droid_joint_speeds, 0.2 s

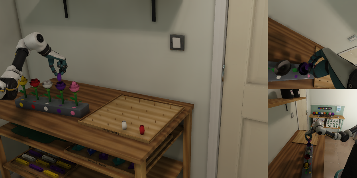R joints 61 -7 60 -28 -91 36, 675 -237 229, 0 0 -100, 78 -63 0, 12, tips 15 33 124, 24 59 126, 7 61 125, -10 42 58, -22 41 53. Torso joints 380. Base. Camera -713 -872 693, 92 15 -37, 15 -99 -5

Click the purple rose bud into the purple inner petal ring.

[0.00, 0.00, 0.00, 0.00, 0.00, 0.00, 1.00, 0.003, 0.005, -0.001, 0.000, -0.006, -0.005, 0.000, 0.000, 0.000, 0.000, 0.000, 0.000, 0.004, 0.000, -0.006, 0.000, 0.000, 0.000, 0.00]
